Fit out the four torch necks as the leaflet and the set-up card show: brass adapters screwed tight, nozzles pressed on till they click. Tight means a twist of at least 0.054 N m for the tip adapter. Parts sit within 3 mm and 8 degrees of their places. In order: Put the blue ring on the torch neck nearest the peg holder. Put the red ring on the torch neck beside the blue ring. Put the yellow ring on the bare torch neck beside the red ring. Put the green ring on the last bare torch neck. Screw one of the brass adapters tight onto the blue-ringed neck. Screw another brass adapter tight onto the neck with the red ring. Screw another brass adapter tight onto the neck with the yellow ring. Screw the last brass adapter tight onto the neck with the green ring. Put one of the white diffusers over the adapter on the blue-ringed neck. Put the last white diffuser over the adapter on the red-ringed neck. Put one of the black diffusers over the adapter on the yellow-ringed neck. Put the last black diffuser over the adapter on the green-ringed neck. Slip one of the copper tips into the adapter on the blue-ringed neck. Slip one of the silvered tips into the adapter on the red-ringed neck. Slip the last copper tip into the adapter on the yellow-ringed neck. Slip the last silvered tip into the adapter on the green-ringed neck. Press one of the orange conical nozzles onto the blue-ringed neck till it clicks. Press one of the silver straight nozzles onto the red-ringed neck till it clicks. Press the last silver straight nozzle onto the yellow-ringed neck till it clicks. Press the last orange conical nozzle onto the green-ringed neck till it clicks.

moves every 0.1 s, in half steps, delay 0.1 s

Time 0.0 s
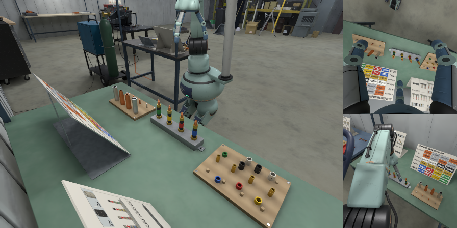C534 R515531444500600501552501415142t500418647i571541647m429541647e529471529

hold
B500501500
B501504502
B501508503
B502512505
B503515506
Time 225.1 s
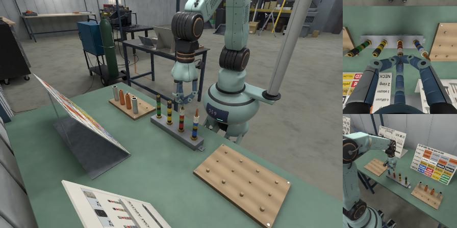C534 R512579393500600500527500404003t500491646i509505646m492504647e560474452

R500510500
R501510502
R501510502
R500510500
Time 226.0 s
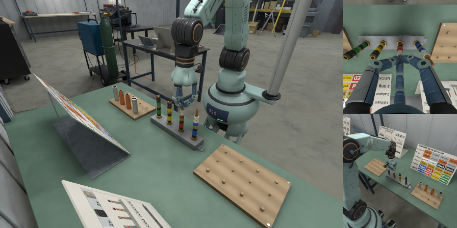C534 R512582393500600500527500404003t500491646i509505646m492504647e559475451

hold
hold
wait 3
Rt500507497m511496494
Rt500503498i495497497m505498497
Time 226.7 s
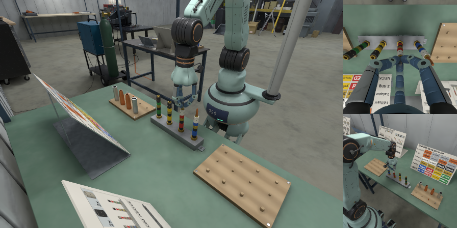C534 R512582393500600500527500404003t500491646i509505646m492504647e559475451

Rt500499500i501500500m499500500
R500500500t500498500i502501500m498501500
Rt500496500i504502500m497502500
Rt500494500i505503500m494504500
hold
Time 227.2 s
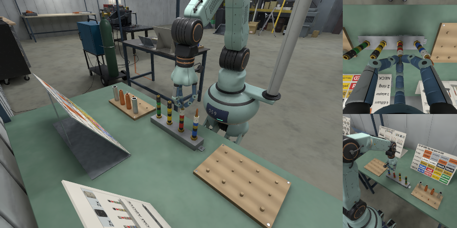C534 R512582393500600500527500404008t500489646i511506646m490505647e559475451

Ri502501500m497502500
hold
Ri499500500
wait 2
R500478500
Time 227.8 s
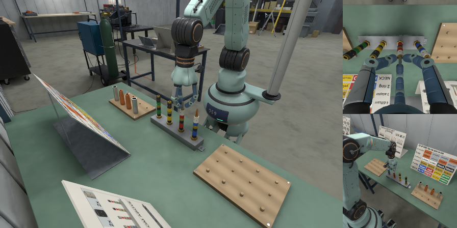C534 R512582393500600500527500404017t500484646i514508646m486508647e559475451

R498456501
R491448511500502500500
R478454525500504500500
R457474547500508500500
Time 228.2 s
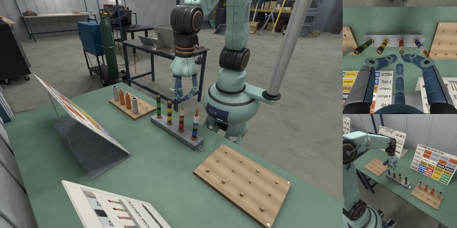C534 R510574395500600500526500403017t500484646i514508646m486508647e561473454

R438492568500512500500
R431506575500514500500
R429514579501514502500
R431520575501512502500
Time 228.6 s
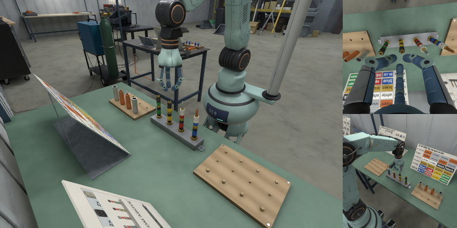C534 R497572410500600499517499401017t500484646i514508646m486508647e560473457

R432524574501512502500
R430528578503514500500
R431530575503514500500
R432532574501512502500
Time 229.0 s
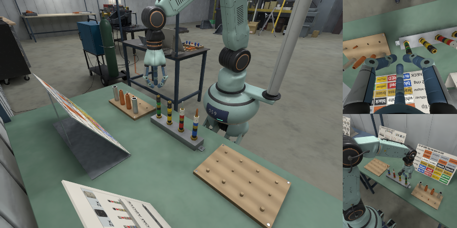C534 R482578427501600500507500400017t500484646i514508646m486508647e554475458

R434532573501512502500
R432534574501514502500
R434538573501514502500
R436542572501512502500
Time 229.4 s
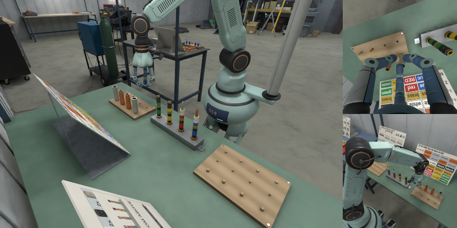C534 R467585443501600499497499400017t500484646i514508646m486508647e542479459

R436544569501512502500
R436548569501514502500
R439554567501514502500
R453560552501510502500
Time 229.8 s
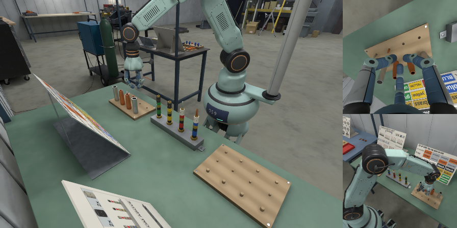C534 R453595458501600499487499401017t500484646i514508646m486508647e529486462

R470562533501508502500
R486548515
R496532505501502502500
R500516500
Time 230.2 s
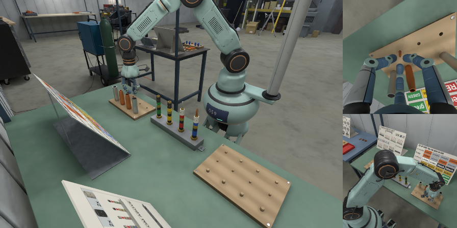C534 R448606465500600500482500402017t500484646i514508646m486508647e519493465

hold
R499502498
hold
R500500500
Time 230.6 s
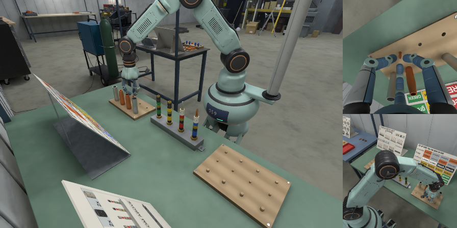C534 R447608465500600500482500402017t500484646i514508646m486508647e518494465

hold
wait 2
R500512500
R502524499
R502530499
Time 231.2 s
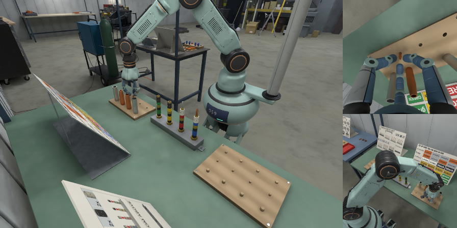C534 R448610465500600500482500402017t500484646i514508646m486508647e517494465

R500528500t500505500i496498500m505497500
R500518500
R500506500i496498500
Rt500505500i496498500m505497500
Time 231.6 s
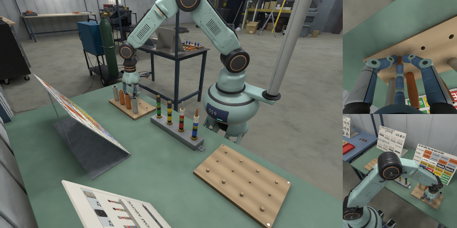C534 R448614465500600500482500402009t500488646i511507646m489506647e515497464

Rt500505500i496498500m505497500
Rt500503500i496497500m503498500
Rt500502499i496497498m505497497
R500498500t500505496i492495494m509495493
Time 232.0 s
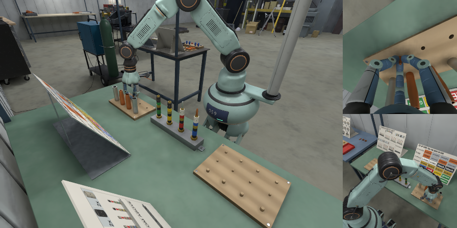C534 R448614465500600500482500402005t500490647i510506648m491505648e515497464

R500478500t500508494i489494492m512493491
R500454500m511494493
R505436494500498500500t500508496i490495494
R514428485500494500500
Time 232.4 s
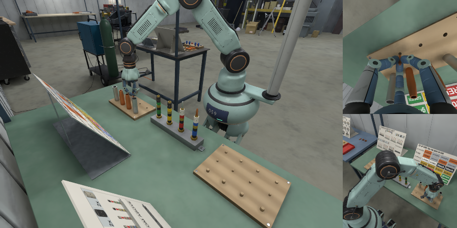C534 R448608464500600500482500402003t500490646i509505646m492504646e517495464

R532430463500490500500
R549432441500486500500
R561438430499484498500
R565444425500482497500
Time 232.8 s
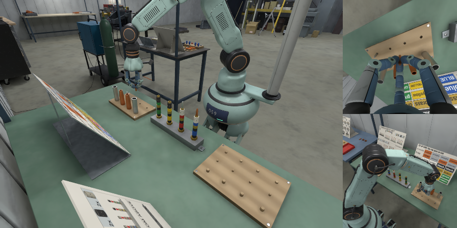C534 R456592455499600500491500400003t500490646i508505646m492504646e529486462

R568452423500482497500
R569456420500484500500
R570458419499484498500
R570460422499484498500
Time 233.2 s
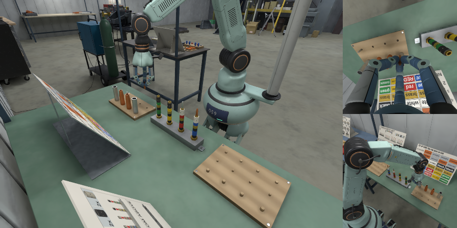C534 R471582438499600500503501400003t500490646i508505646m492504646e543478458

R570464419499482498500
R572468418499482498500
R572474415499484498500
R572480415499484498500i491494495m511495494
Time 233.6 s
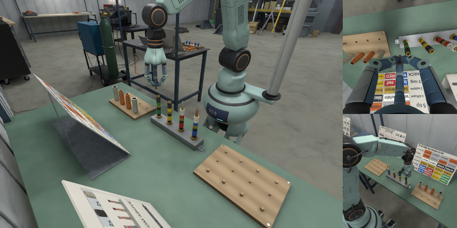C534 R486574421499600500516501401003t500490646i508505646m492504646e555474458

R565496425499486498500
R552512439499488498500
R528522466499492498500
R509526489
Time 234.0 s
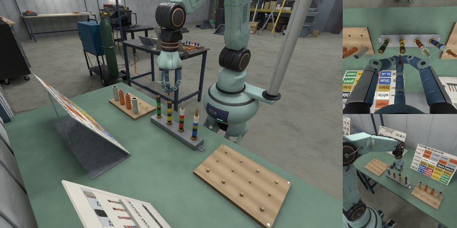C534 R499574406499600501526501403003t500491646i509505646m492504646e559473456

R500518497
R500508500499498498500
hold
hold
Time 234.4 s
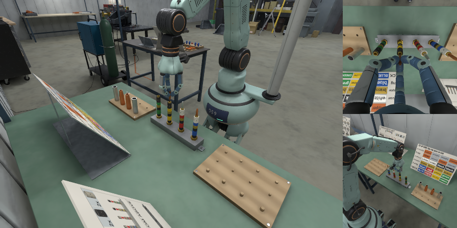C534 R499577406500600500527500404003t500491646i509505646m492504646e558474455

hold
R500502500
R502506499
R502510499
R499510498
R499508498
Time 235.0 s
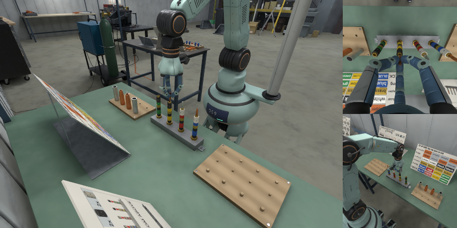C534 R500579405500600500527500404003t500491646i509505646m492504646e558474455

R500508500
R500510500
R498510501
R498510501
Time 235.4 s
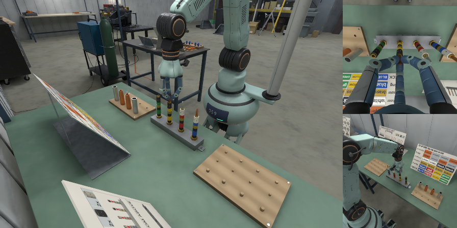C534 R500581405500600500527500404003t500491646i509505646m492504646e557474454

R500510500
R500508500
R500500500
hold
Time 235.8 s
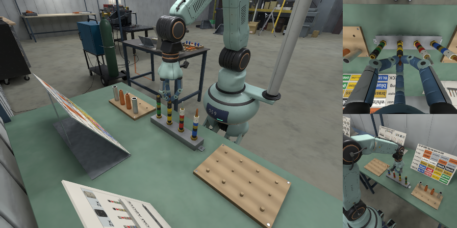C534 R499582405500600500527500404003t500491646i509505646m492504646e556475453

hold
hold
hold
hold
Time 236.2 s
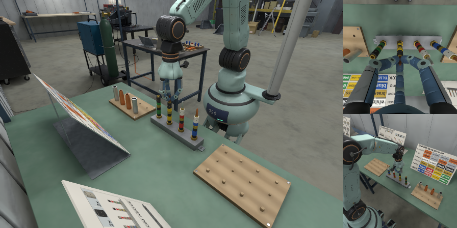C534 R499582405500600500527500404003t500491646i509505646m492504646e556475453

Rm510495494
Rt500503498i496497497m505498497
Rt500499500i501500500m499500500
R500500500t500497500i502501500m498501500
Rt500496500i504502500m496502500
Rt500496500i504502500
Ri503502500m496503500
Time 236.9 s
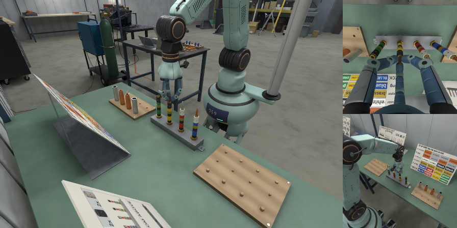C534 R499582405500600500527500404009t500487646i511506646m489505646e556475453

Rt500498500
hold
hold
hold
R500476500t500499500
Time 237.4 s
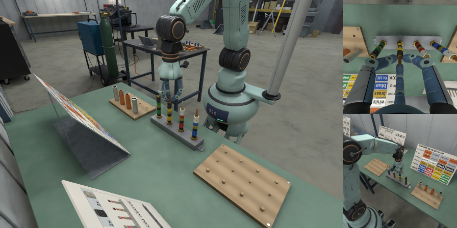C534 R499582405500600500527500404015t500484646i514508646m486508646e556475453

R498452504
R487448516500498500500
R470458533500494500500
R449478556500490500500
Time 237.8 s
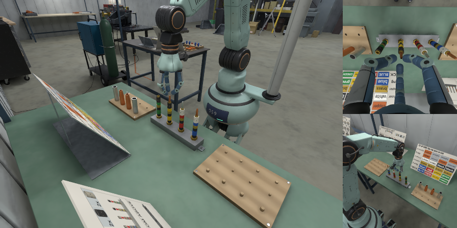C534 R498574407500600500528500404016t500484646i514508646m486508646e559473456

R432498574500486500500
R427512580500486500500
R425520584501486502500
R426526583503486500500
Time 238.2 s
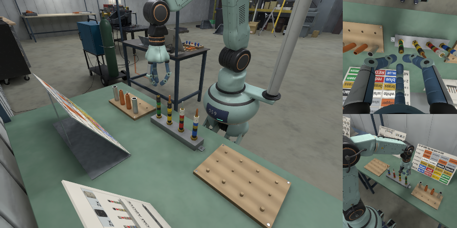C534 R485572422500600499537499407016t500484646i514508646m486508646e555474458

R426528583503486500500
R425532582501486502500
R427534580501486502500
R427538580501486502500
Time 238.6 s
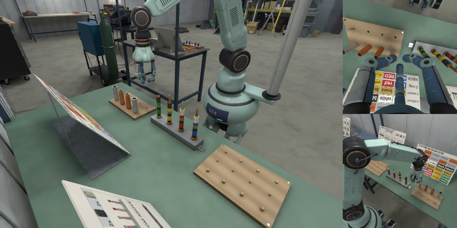C534 R469578440501600499546499411016t500484646i514508646m486508646e544478459

R427540580502486503500
R429544579502486503500
R429546576501486502500
R432550574501486502500
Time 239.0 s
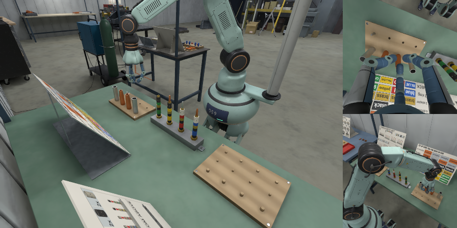C534 R453587457500600499556499417016t500484646i514508646m486508646e530485463

R436556569501486502500
R447564557501488502500
R461566542501490502500
R480552521501494502500
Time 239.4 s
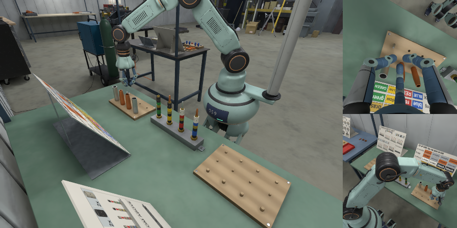C534 R439599472501600499564499423016t500484646i514508646m486508646e516496469

R495538506
R500520500
R500508500
hold
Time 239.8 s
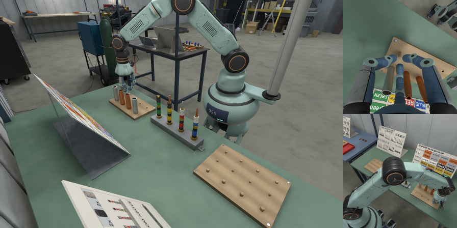C534 R437607475501600500566499425016t500484646i514508646m486508646e511500470

hold
hold
R499514498
R499528498
R499532498
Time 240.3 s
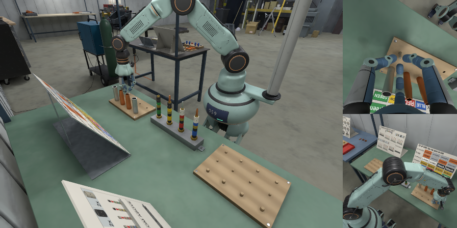C534 R437609475500600500566500425016t500484646i514508646m486508646e510501470

R500528500t500504500i497498500m504498500
R500518500501498502500
R502508499m504498500
R502502499500500500500t500504501i496498501m504497500
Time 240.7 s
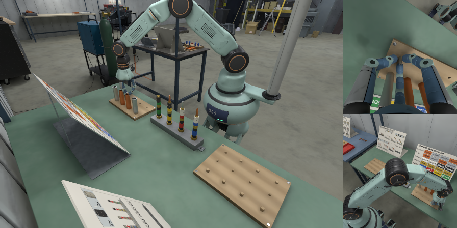C534 R436615475500600500566500425012t500486646i512507646m488507647e508503470

Rm504497500
Rt500504500i496498500m504497500
Rt500501499i498499499m502499499
Rt500504497i494496496m506497496
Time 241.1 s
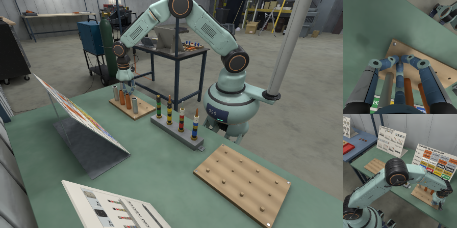C534 R437615475500600500566500425005t500489647i510506648m491505647e508503470

Rt500508496i490494494m510495494
Rt500509496i488493493m511494493
Ri489494493
Rt500508496
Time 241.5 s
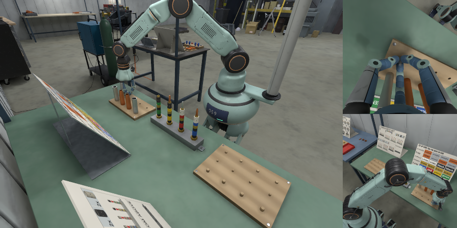C534 R437615475500600500566500425003t500490646i509505647m492505646e508503470

Rt500505497i492496495m506495496
Ri492496496
R500496500
R500476500
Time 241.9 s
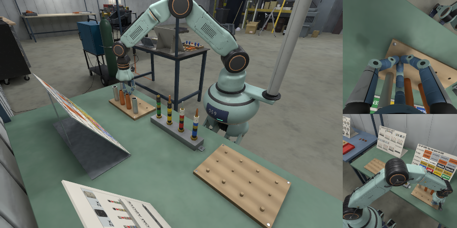C534 R437615475500600500566500425003t500490646i509505646m492504646e508503470

R500454500
R504436495500502500500
R511430488500506500500
R529428465500510500500
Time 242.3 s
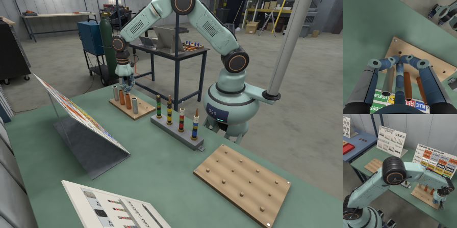C534 R437606474500600500566500425003t500490646i509505647m492504646e512499469

R549434444499514498500
R559438432499516498500
R563446429500516500500t500507497i491495495m508495495
R563452426500516500500t500508496i489495494m509494494
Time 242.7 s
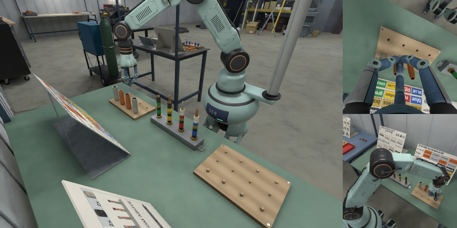C534 R446591464499600500558500419003t500490646i509505647m492504646e524489465

R567456424499516498500i489494493m510494494
R568458423498518497500
R569460420499518498500t500508496
R569464420499516498500
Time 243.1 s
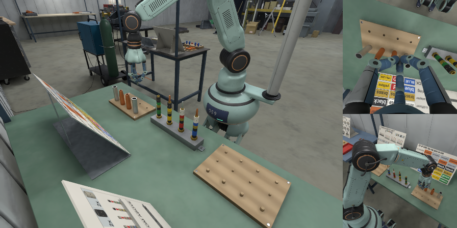C534 R461581447499600500547500412003t500490646i508504646m492504646e538480460

R570468422499516498500
R569474420499516498500
R570480419499516498500
R562496428498514497500
